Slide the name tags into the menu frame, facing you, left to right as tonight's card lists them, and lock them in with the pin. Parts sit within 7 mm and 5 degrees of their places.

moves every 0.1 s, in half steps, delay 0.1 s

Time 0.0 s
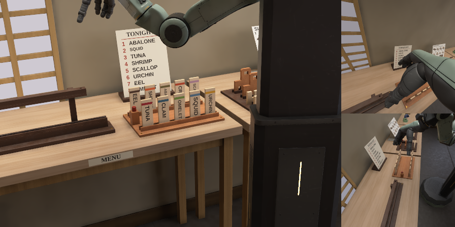C523 R427570666462591515538500593115t519487648i527625649m505626650r484626645e504576613

hold
R513512509500496502500t500503501i500496501m500496500r500496500
R530530524500492504500t500507501i500493501m500493500r500493500
R547548538500488506500t500510501i500491500m500490500r500491500
R558560547501484508500t500510500i500491500m500490500r500490500
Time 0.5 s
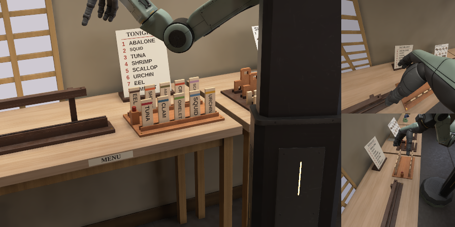C523 R430574669460590514534500594107t520493649i527619650m505620650r484620645e507580614

R564566551501482508500t500510500i500491500m500490500r500490500
R566568551503480508500t500510500i500490500m500490500r500489500
R564568549503482508500t500511500i500490500m500489500r500489500
R564568549501482508500t500511500i500490500m500489500r500490500
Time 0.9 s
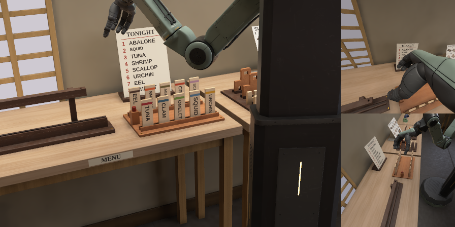C523 R444589680453588509520501598081t520506649i527606650m505607650r484606645e525597619

R564568551501482508500t500510500i500490500m500489500r500490500
R565568553503482508500t500510500i500489500m500490500r500490500
R564568551503482508500t500509500i500489500m500490500r500489500
R564568551501482508500t500509500i500489500m500489500r500489500
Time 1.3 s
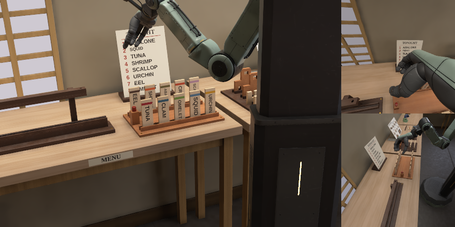C523 R458604691447585502505501600054t520519649i527592650m505592650r484593645e545609621

R564566551501482508500t500509500i500494500m500495500r500495500
R564568551503482508500t500503500i500495500m500495500r500495500
R564568551503484510500t500503500m500497500
R562568551501484510500t500502499i500497499m500499499
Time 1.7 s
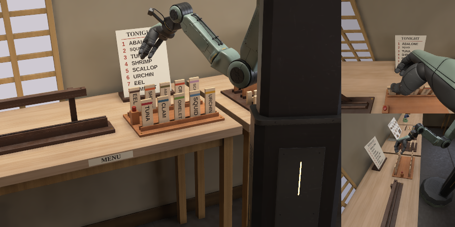C523 R472618702442581495491500600037t520527649i527583650m505584650r484584645e562616621

R562568551501482508500t500510498i500494499m500497499
R564568551503482508500t499500500i501500500m500501500
R564568551503482508500t500503500i500499500m500499500
R562568551501482508500t500497501i500503501m500500501
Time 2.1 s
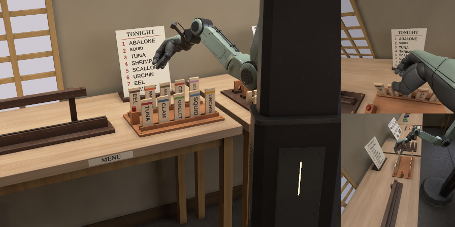C523 R486633712438577487477498597030t519532648i528579650m505582649r484582645e572618620

R558564549501484508500i500502500
R554558546502486506500i500502500
R541542533502490504500
R521522514502494502500
